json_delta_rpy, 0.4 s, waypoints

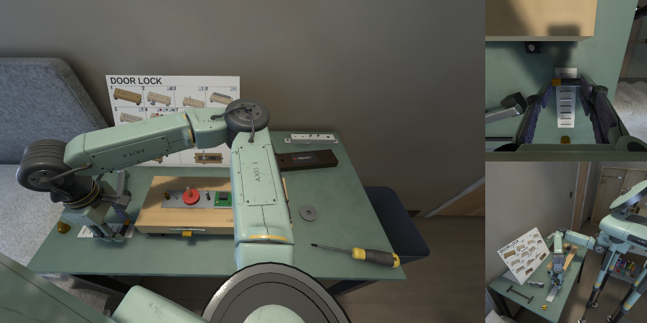R 305 417 37, 0 0 -100, -94 -35 0, 49. Base. Head 22 48. Camera 229 30 533, 62 25 -74, 37 -93 0

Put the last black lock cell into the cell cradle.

{"arm": {"position": {"x": 1.6, "y": -17.3, "z": 71.2}, "rotation": {"roll": -0.3, "pitch": -0.2, "yaw": -7.1}, "grip": 0.33}, "base": {"forward": -0.1, "left": -0.1, "turn_left": 0.0}, "head": {"pan": -0.2, "tilt": -0.1}}
